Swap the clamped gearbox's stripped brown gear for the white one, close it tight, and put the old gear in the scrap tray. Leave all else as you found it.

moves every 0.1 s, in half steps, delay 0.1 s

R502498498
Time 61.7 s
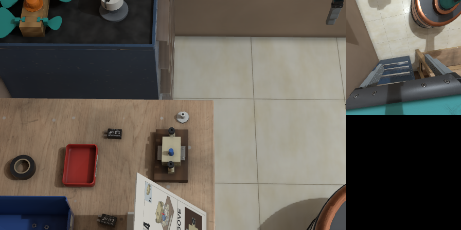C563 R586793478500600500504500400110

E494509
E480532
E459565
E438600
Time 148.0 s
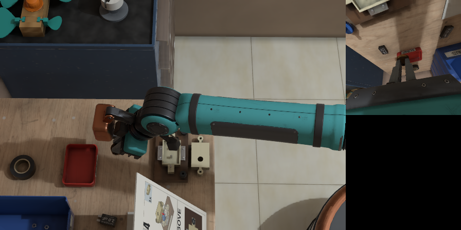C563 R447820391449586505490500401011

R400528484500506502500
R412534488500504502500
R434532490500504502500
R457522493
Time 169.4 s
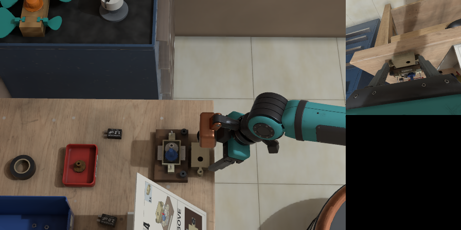C563 R512836395450586501497500400078

R490530500
R496518498
hold
hold
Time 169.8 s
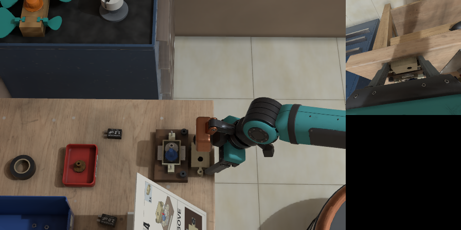C563 R511841395450586501497500400078

R502496500
hold
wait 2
R502498500500500500460
R502498498500500500460
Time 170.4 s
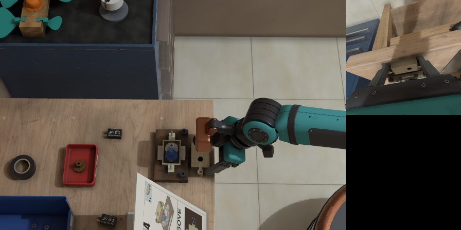C563 R511841395450586501497500400067

R502498498502500500460
R502498498502500500490
R502498500500500500490
R502498500500500500490
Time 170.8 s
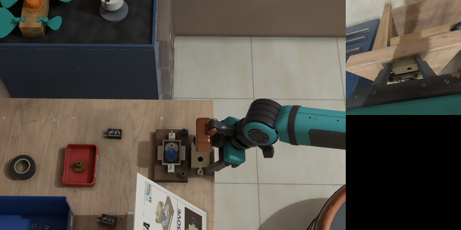C563 R511841395450586502497500400067

hold
hold
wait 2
R502484500
R502468500
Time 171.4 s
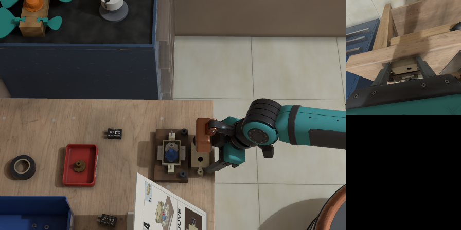C563 R511841395450586502497500400067

R502440500
R500420498
R496404498
R484404498
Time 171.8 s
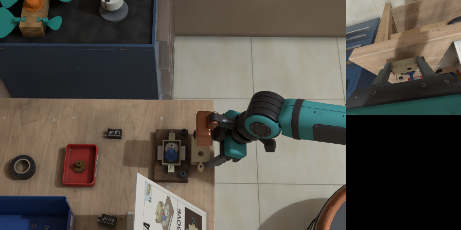C563 R510826395450586502497500400067

R452432501
R422468502500498500500
R408502502
R418516502
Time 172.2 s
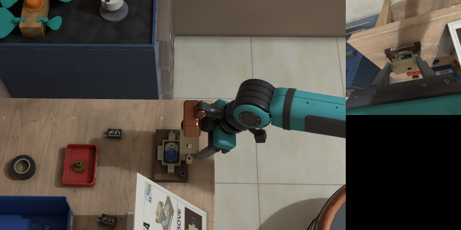C563 R499821395450587501498500400067

R450522501
R480526498
R498518498
hold
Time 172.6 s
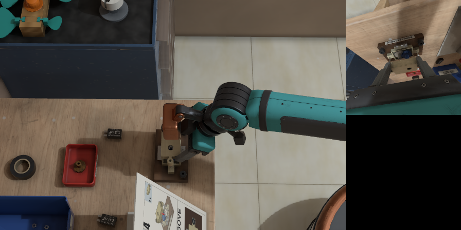C563 R492825395450586501498500400067

hold
R502498500
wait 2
R502502500
R502506500500502500500
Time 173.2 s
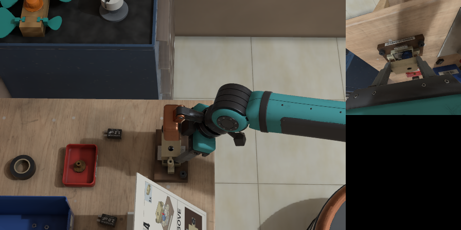C563 R492826395450586501498500400067

R502510500
R502510500
R502510498
R502510498
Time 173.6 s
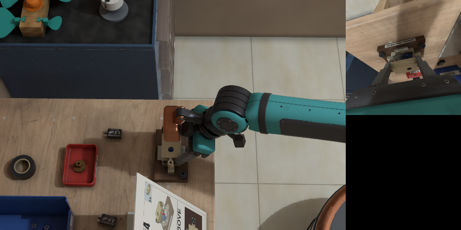C563 R492828395450587502497500400067

R502510498
R502512500
R502512500
R502512500
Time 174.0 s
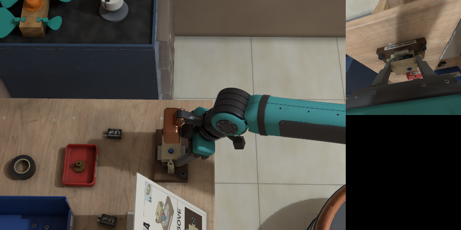C563 R492831395450587502497500400067

R502510500
R502510500
R502510498
R502510498
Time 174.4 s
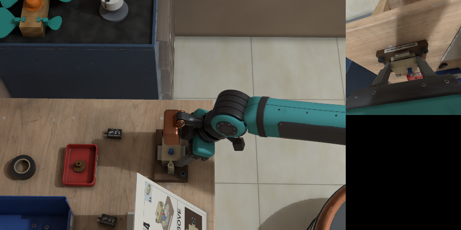C563 R492833395450587502497500400067

hold
hold
hold
R502498500500500500500
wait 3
R502498498500500500510
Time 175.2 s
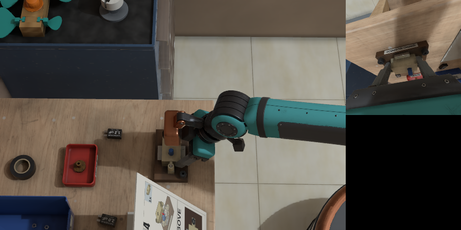C563 R492833395450586501497500400067

hold
hold
hold
R504492500
R512478500
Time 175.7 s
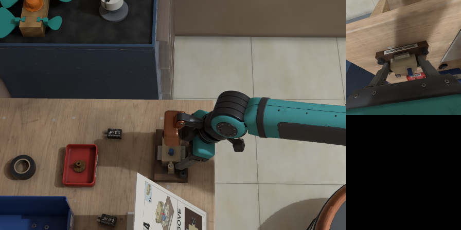C563 R493834395450586501497500400077

R518466499
R522460497
R518466498
R512478498
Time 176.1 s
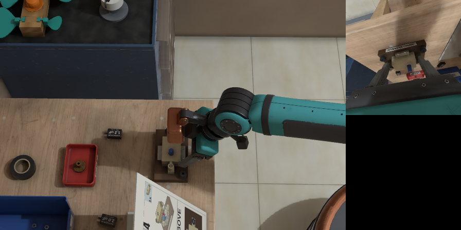C563 R496828395449586501497500400077

R506490500
hold
hold
hold
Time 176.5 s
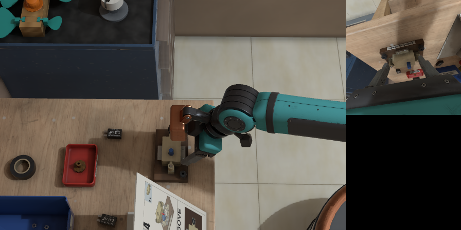C563 R496827395450586501497500400077

R502496504500496496460
R502494510500492490460
R502492522502486480460
R502490530502482472473
R503490534503478466500
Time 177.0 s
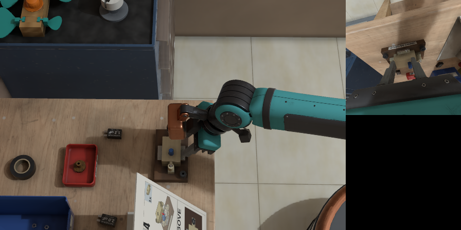C563 R496826398456590499503500400025

R502492536504476462500
R501496536505474462500
R500500536507476463500
R499506532508476465500
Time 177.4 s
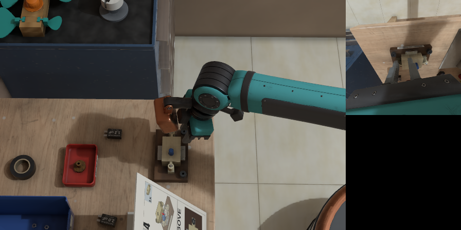C563 R496825405481598496520500402025

R498510528509478467500
R499512520508482473500
R501510513505488481500
R502504507
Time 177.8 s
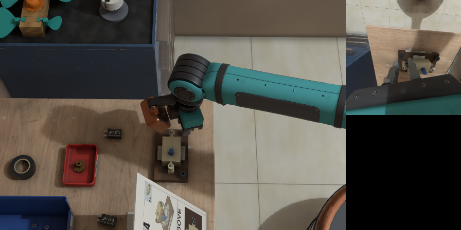C563 R495827409497600499530500405025

R502500501501498496500
hold
hold
hold
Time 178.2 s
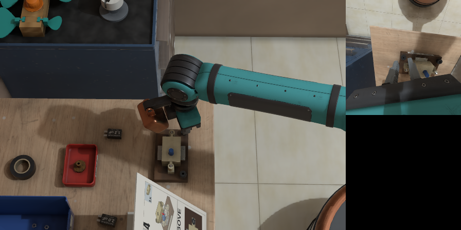C563 R496828410500600500532500405025

R503496499
R503496497
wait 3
R501508498
R503522499
R503536499
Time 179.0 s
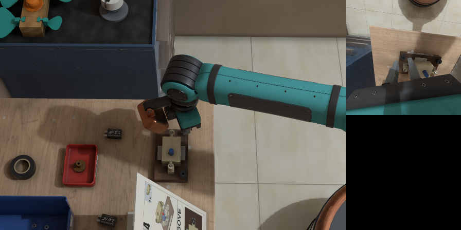C563 R496829410500600500532500405025

R503542499
R503536499
R503526499
R503512499
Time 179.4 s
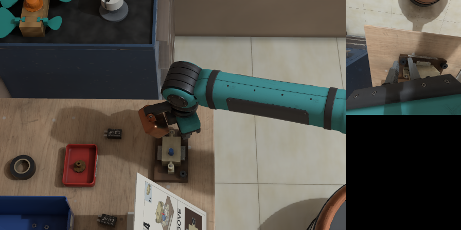C563 R496836410500600500532500405025

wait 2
R501498498
hold
R501498498502500501486
hold
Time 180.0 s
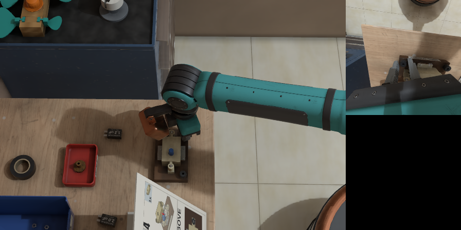C563 R496837410500600500532500405025

hold
hold
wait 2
R503488499500494500500
R503476499500486500500
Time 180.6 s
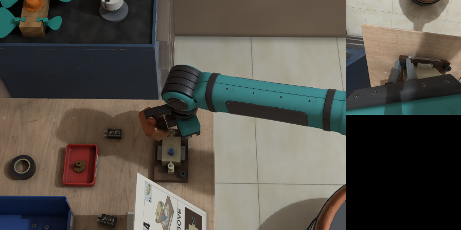C563 R496837410500600501532501405016

R501458498500476500500
R501446496500466500500
R494444493500460500500
R486450491500458500500
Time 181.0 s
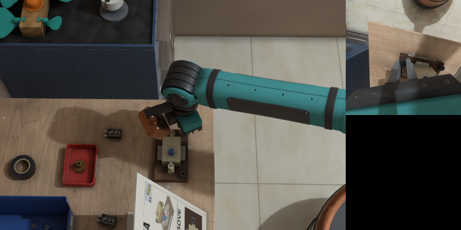C563 R495830409500600500547501412016

R469470487500458500500
R459488482498460499500
R464504485498468499500
R478508492500472500500
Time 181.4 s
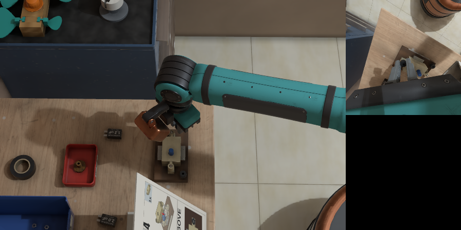C563 R489826407500600500569500428016

R493506496500448500500
R500500497500414500500
R502498499500388500500
R502496499500382500500
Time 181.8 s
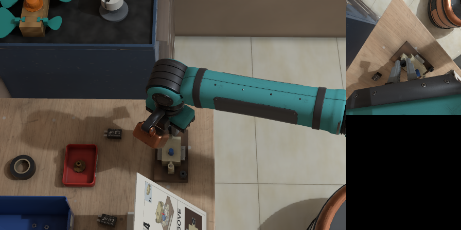C563 R488827407500600500590500457016

R501498497500380500500
R502498498500380500500
R502498498500380500500
R502496498500388500500
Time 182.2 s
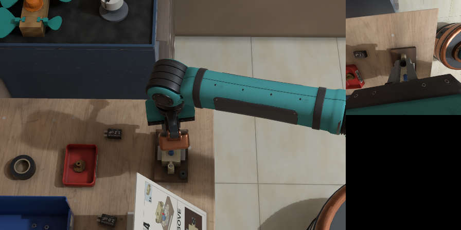C563 R488827407500600500592500539016

R503496499500422500500
hold
hold
R501498499500498500500
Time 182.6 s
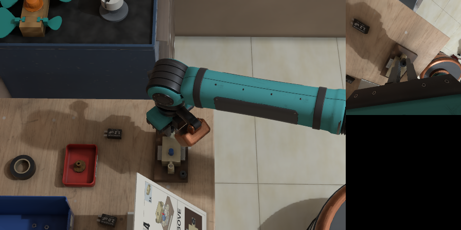C563 R488827407500600500574500567016

hold
hold
hold
R503502497
R503506497
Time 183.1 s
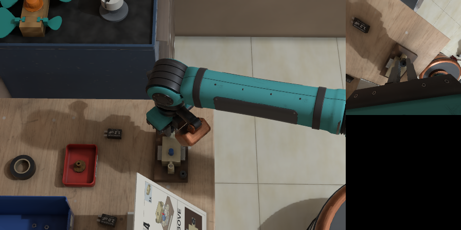C563 R488827407500600500573500568016

R504510498
R504510498
hold
hold
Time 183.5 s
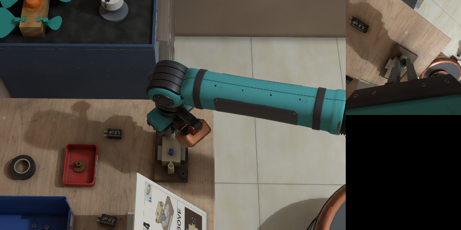C563 R488829407500600500573500568016

hold
R501500499500546500500
R501500499500592500500
R501500498500626500500
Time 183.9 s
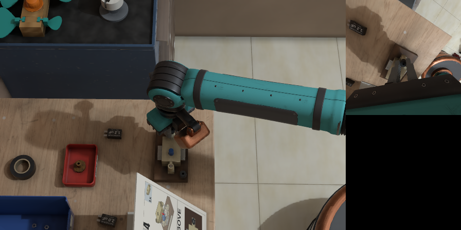C563 R488829407500600500587500549016

R501500498500632500500
R503500499500634500500
R502500498500634500500
R502500498500634500500
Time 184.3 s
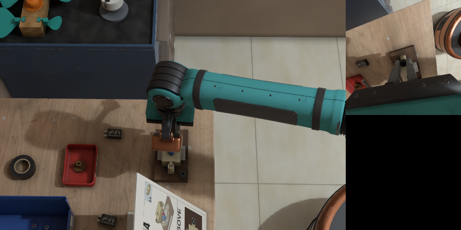C563 R488829407500600500595500470016

R503500497500634500500
R503500498500634500500
R503500497500634500500
R504500498502634501500
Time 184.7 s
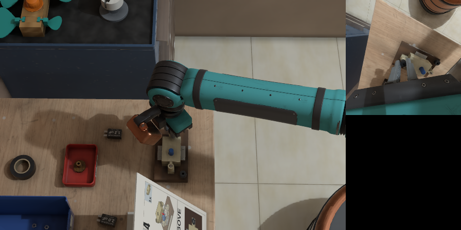C563 R488829407500600500542500409016

R504500497502634501500
R503500497500634500500
R504500496500634498500
R504500497500634498500
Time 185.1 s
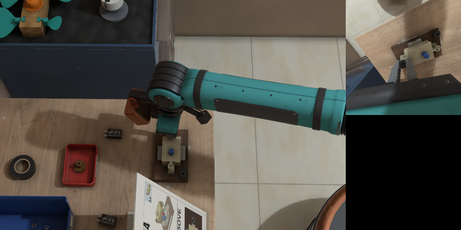C563 R488829407499600500462500408016

R503500497500634500500
R504500495500634500500
R504500496500634500500
R503500495500634500500
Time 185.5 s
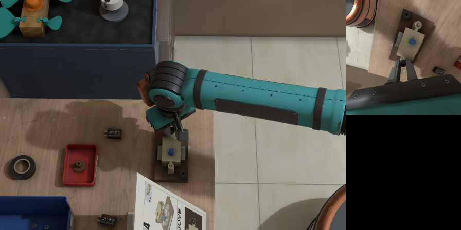C563 R488829407499600500406500465016

R503500497500632500500
R503500496500632500500
R502500496498634498500
R503500495498634499500
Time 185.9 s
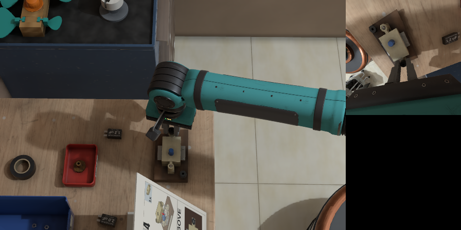C563 R488829407499600501411499545016

R503500496497626499500
R502500496500588500500
hold
hold
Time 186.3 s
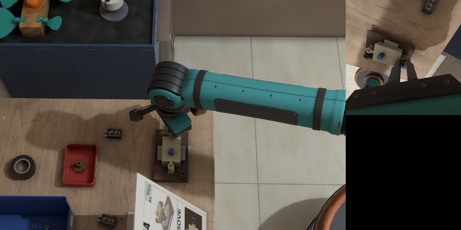C563 R488829407500600501451499587016

R502500497498502499500
hold
hold
R501498498500500500500
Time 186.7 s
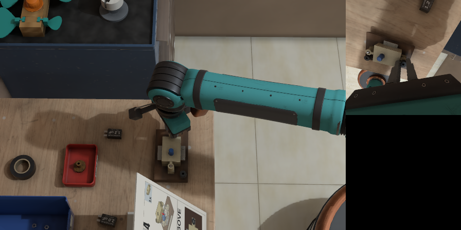C563 R488829407500600500451500587016

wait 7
R501498498500500500510
R501498498500500500506
hold
R504496497499472502500
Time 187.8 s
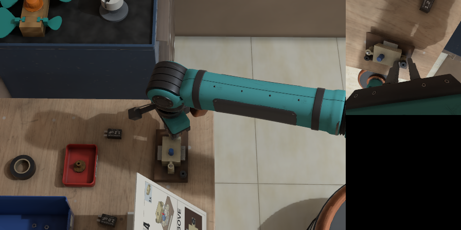C563 R488830407501600500451500587022

R504496497499428502500
R504498498500390500500
R502498497500372500500
R500498497500368500500
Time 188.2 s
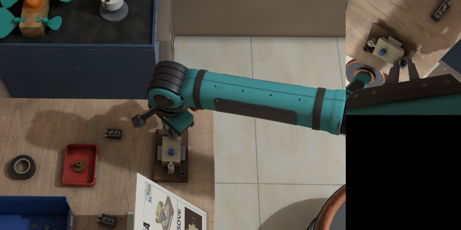C563 R488830407500600500413500549022

R501496497501366502500
R502496499501368502500
R504496498500368502500
R502498498500368500500
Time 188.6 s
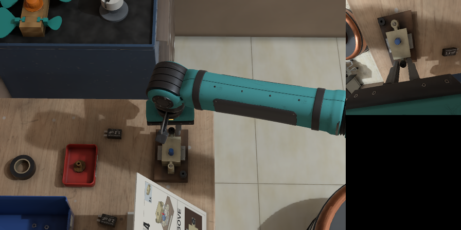C563 R488829407500600500402500478022

R503498499500366500500
R503498499500368500500
R503496500500368500500
R503496498500368500500
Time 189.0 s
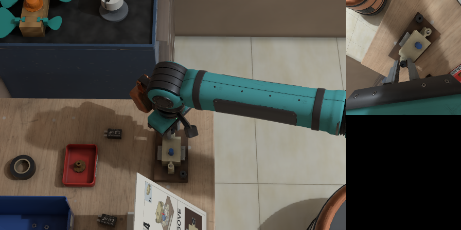C563 R488830407500600500450500414022

R501496497500368500500
R502498498500368500500
R502496498500368500500
R502498498498368500500
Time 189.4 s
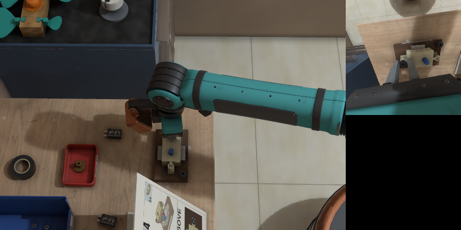C563 R488829407500600501529500404022

R503496499498368499500
R501498498500368500500
R501496499500366500500
R502496499500366500500
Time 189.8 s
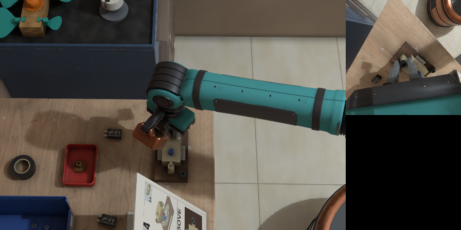C563 R488829407500600500590500457022

R502496499500368500500
R502498498500368500500
R502498498500368500500
R501498498500396500500
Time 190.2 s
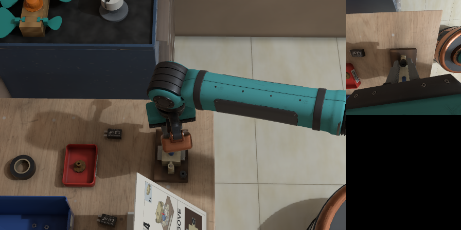C563 R488829407500600500589500547022

R501498498500442500500
R501496498500480500500
hold
hold
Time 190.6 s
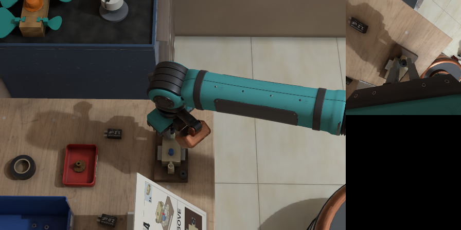C563 R488829407500600500573500568022

R501498499500500500489
hold
hold
hold
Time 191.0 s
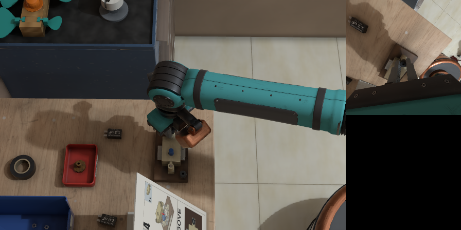C563 R488829407500600500573500568016

R501498499500502500500
R501498499500530500500
R501498499500574500500
R501498498500612500500
R502498497500628500500
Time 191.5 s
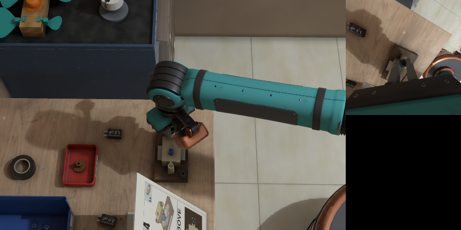C563 R488829407500600500589500546016

R501498498500632500500
R502498498500632500500
R502498498500632500500
R501498498500632500500
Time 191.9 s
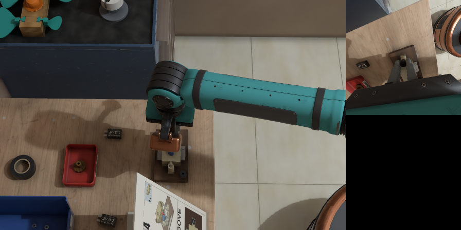C563 R488829407500600500594500467016

R501498497501632502500
R503498498501632502500
R503498497502632501500
R502498497500634500500
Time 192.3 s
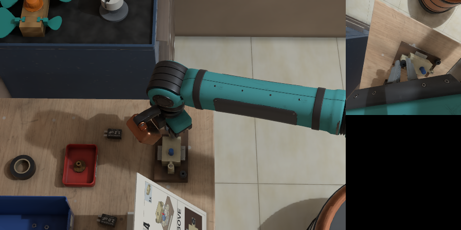C563 R488829407500600500530500405016

R503498497500634500500
R502498498500632500500
R502498498500632500500
R503498497500632500500
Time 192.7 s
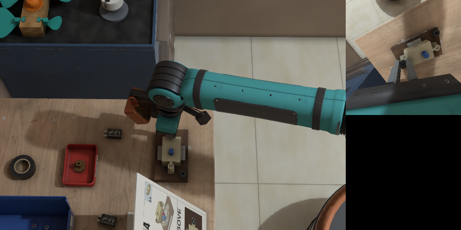C563 R488829407500600500459500409016

R502498496500634500500
R503498497500632500500
R502498497500632500500
R502498496500632500500
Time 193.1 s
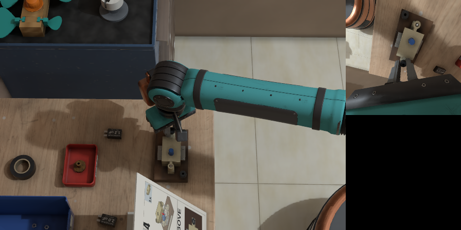C563 R488829407500600500405500468016

R503498497500632500500
R502498496500632500500
R502498498500632500500
R501498497500632500500
